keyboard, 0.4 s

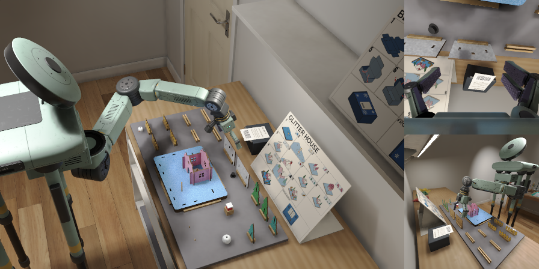R 145 1273 1379, 31 94 16, -44 0 90, 119. Base. Camera 1405, 1 67 74, 100 -2 0

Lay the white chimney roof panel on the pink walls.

> d5 f13 w5 e4 l1
